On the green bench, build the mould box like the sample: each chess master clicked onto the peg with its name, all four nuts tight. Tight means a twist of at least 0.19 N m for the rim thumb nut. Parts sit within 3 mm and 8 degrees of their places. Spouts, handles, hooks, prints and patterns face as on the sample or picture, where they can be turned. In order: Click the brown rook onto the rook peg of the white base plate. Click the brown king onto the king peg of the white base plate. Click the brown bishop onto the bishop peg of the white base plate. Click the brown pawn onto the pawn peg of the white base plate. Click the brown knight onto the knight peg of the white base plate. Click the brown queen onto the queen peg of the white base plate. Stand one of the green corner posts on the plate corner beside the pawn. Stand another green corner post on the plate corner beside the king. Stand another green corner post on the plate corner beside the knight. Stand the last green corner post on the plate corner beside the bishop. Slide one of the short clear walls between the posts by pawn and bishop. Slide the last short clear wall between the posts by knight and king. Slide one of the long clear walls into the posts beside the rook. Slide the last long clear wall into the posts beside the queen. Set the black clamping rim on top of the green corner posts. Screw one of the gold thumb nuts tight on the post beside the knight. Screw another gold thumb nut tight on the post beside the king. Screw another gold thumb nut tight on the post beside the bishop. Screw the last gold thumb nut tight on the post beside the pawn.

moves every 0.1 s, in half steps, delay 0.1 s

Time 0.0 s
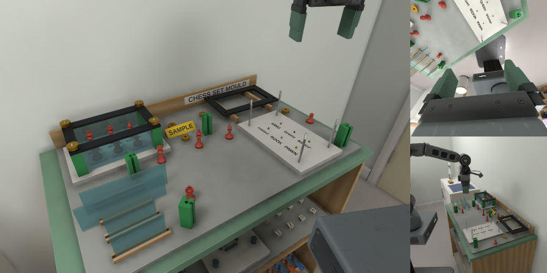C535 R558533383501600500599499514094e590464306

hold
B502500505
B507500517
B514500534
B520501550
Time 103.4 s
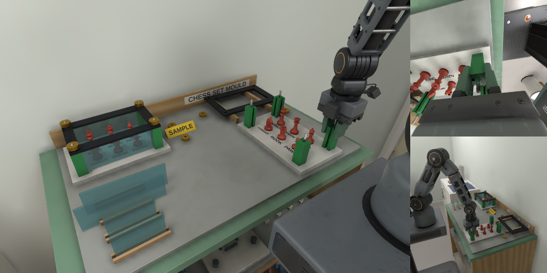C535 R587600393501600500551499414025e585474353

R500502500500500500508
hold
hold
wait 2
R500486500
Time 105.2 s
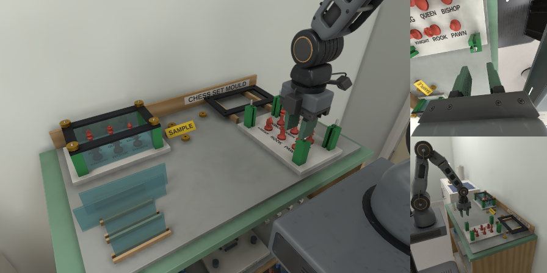C535 R550584371502600500551499414033e573465328

R403500443
R405502444
R405502444
R406500443
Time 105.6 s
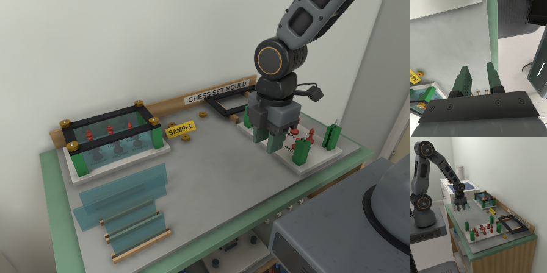C535 R529584359501600500551499414033e566466326

R405500441
R403500443
R405500444
R406500443
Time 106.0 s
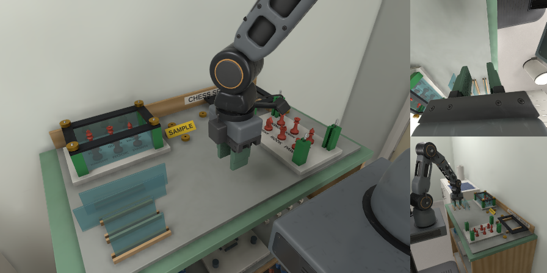C535 R509584347501600500551500414033e556468324

R405502441
R403502443499500502500
R405504444
R407510445
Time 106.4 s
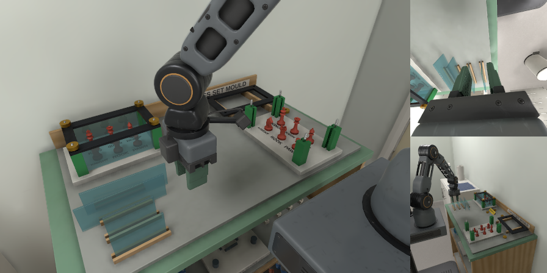C535 R488584335501600500551500414033e544473320

R409518446499500502500
R424526456
R451534470
R473530483
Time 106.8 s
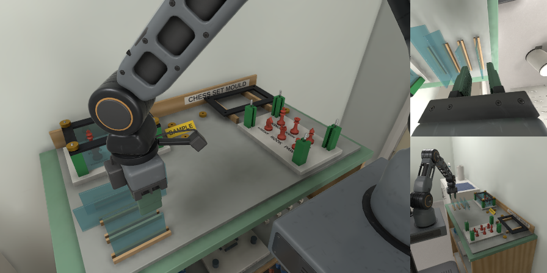C535 R471588325501600500552500414033e532481317

hold
hold
R500500500499500502500
hold
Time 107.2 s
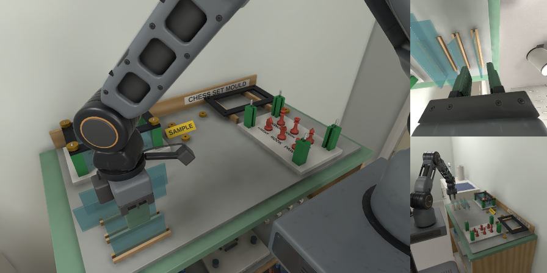C535 R468591323500600500551500414033e531483317

hold
R498524503500500500489
R494546501
R494542501
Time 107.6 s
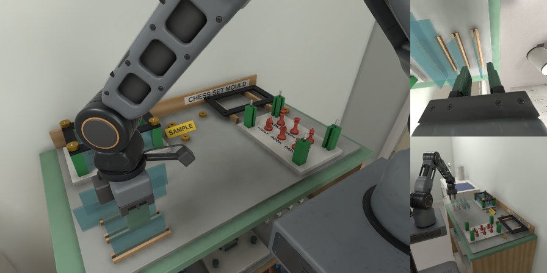C535 R468595323500600500551500414033e528486317

R497528501
R500520500
R500520500
R500512500
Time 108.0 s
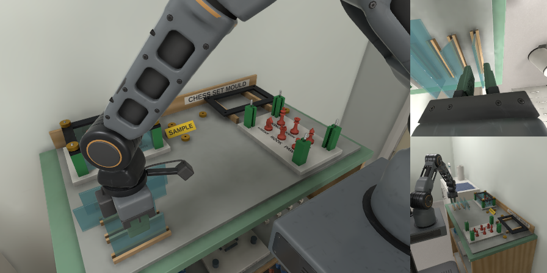C535 R467601323500600500551500414022e525489318

hold
hold
R500500500500500500478
R501500498
hold
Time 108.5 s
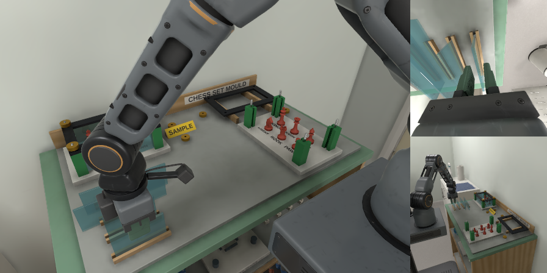C535 R467602323500600500551500414022e525489318

hold
hold
hold
R500496500
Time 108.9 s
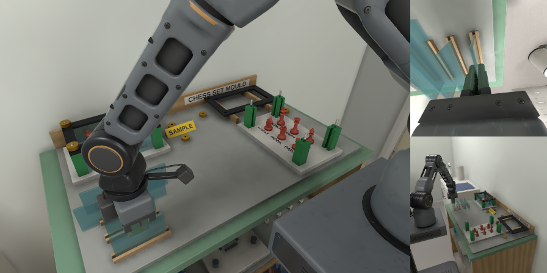C535 R467602323500600500551500414004e525489317

R502476501
R503450502
R511424505
R522408511
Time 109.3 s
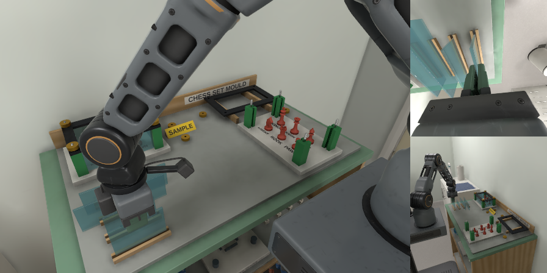C535 R468594324500600500551500414004e530483317

R539406521
R553416532
R568430542
R579444546
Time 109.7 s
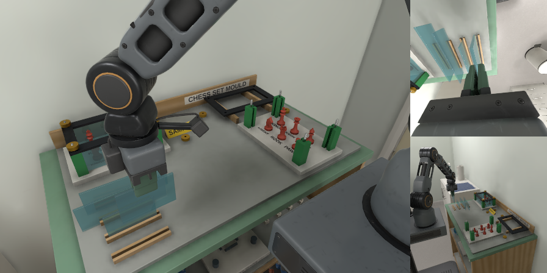C535 R477575329499600500551500414004e547472318

R586460551
R589472554
R592482556
R595488556
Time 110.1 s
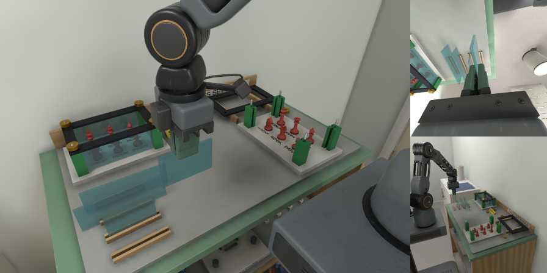C535 R496566340499600499551500414004e564465319

R595494556
R594498557
R594500557
R594500557
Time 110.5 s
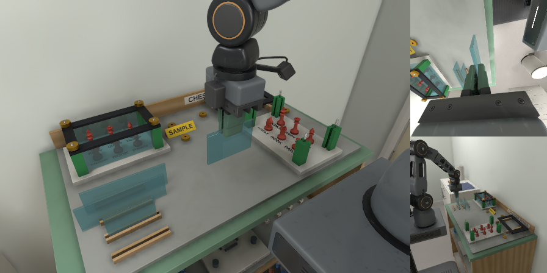C535 R517565352499600499551500414004e576463316

R594502557503502499500
R594502557
R595502556501500498500
R595502556
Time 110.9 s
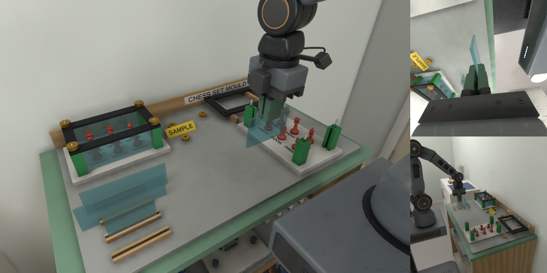C535 R537565364499600500551500414004e582462313

R594500557
R595500559
R595504559
R592510556
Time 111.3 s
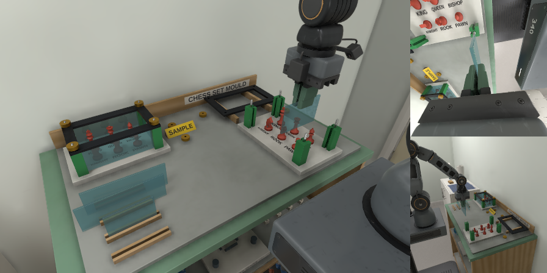C535 R558565376499600499551500414004e582463314

R583528553
R569550545502500497500
R540558527
R515550509
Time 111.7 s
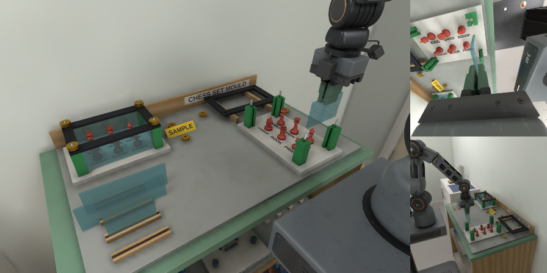C535 R574573385500600499551500414004e582464326

R503530502
hold
R500502500
hold
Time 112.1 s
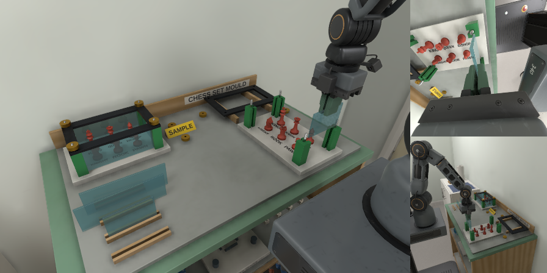C535 R575578386500600500551500414004e581464329

hold
R499502502
hold
R497504501
R497504501
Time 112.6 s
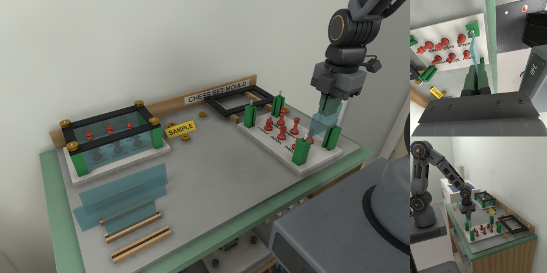C535 R575578386500600500551500414004e581465330

R499506502
R499508502
R500510500
R500510500
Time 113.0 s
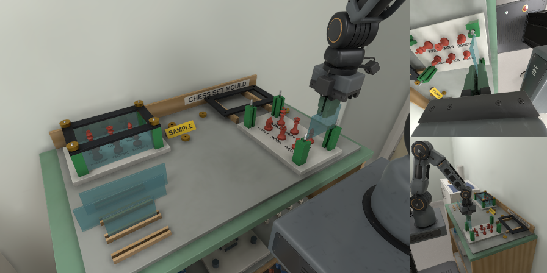C535 R575580386500600500551500414004e581465332

R500510500
R500508500
R500504500
hold
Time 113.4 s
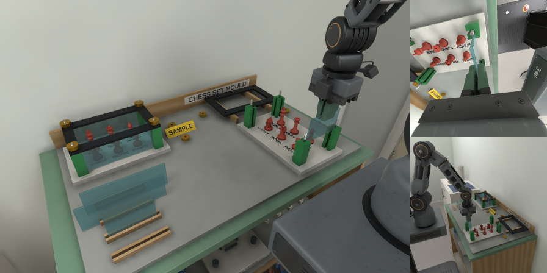C535 R575582386500600500551500414004e581465333

hold
R500516500
R500534500
R500544500
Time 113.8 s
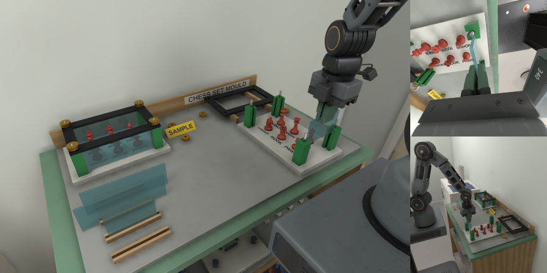C535 R575586386500600500551500414004e580467337

R500544500
R500542500
R500540500
R500532500
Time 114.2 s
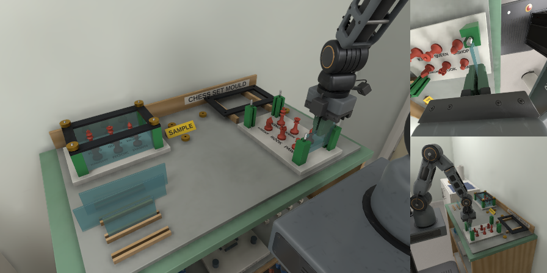C535 R575595386500600500551500414004e579470346

R500520500
R500508500
hold
R500504500
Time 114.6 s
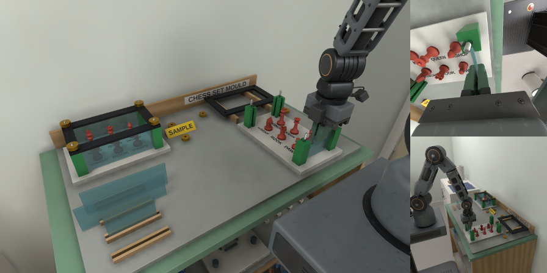C535 R575598386499600500551500414004e579471348

hold
R500504500501500498518
hold
hold
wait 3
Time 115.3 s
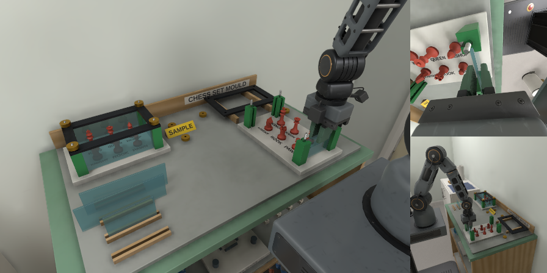C535 R575598386500600500551500414022e579472348

hold
hold
R500496500
R500476500
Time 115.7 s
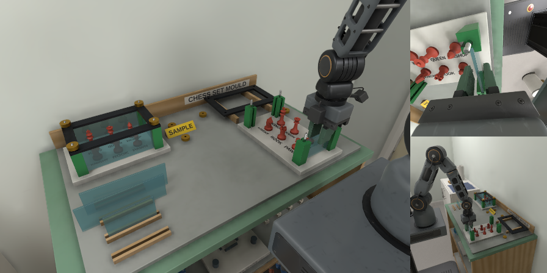C535 R575598386500600500551500414022e579472348

R497456498
R478442489
R457440478
R432462465499500502500
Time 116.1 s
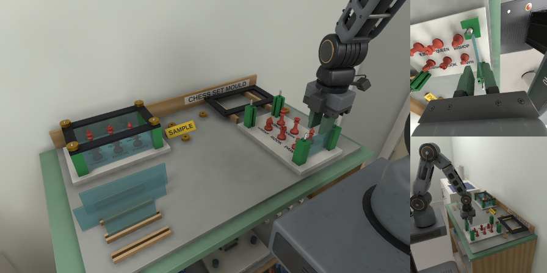C535 R570586384500600500551500414022e579466336

R413488458
R404500458
R402502454
R403502452
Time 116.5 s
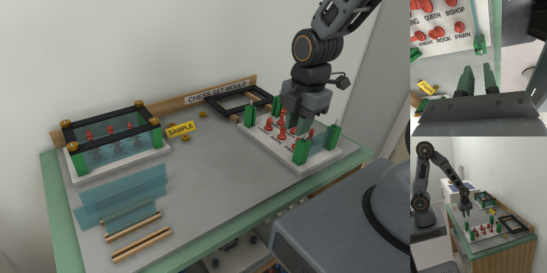C535 R550585375500600500551500414022e573465330

R403500455
R403500455
R402502454
R403502452
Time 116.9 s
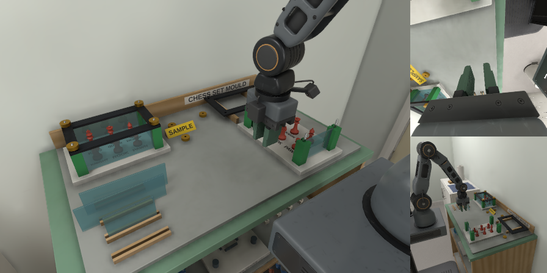C535 R529585365500600501551500414022e565466329

R403500455
R403500455
R402502454
R402502454
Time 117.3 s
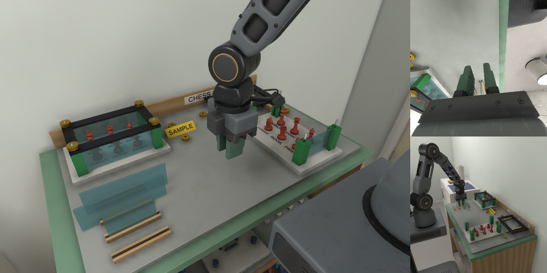C535 R508584355500600501551500414022e555469327

R403500455
R403500455
R403502455
R402502454
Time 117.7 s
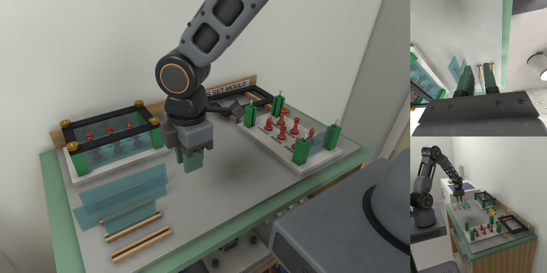C535 R487584345500600501551500414022e544474325

R403502455
R407508457
R414516461
R440528472
